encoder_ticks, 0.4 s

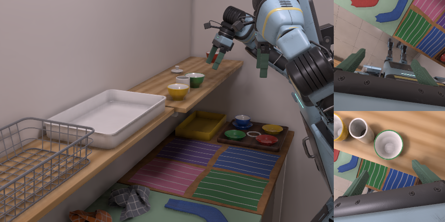R joints 135 50 -71 107 -81 103 46, 470 -239 460, 39 11 -91, 24 -97 -1, 104. L joints 163 40 -85 100 -41 115 -106, 313 189 543, 0 0 -100, 0 -100 0, 110. Torso joints 447. Base. Camera 451 1475 842, 11 -94 -33, -99 -12 0
3588,2619,1242,3262,1131,3225,2568,104,3900,2499,1078,3191,1587,3360,847,110,447,0,0,2048

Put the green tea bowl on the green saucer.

3557,2564,1225,3159,1067,3187,2499,104,3899,2500,1077,3192,1586,3359,846,110,447,0,0,2048
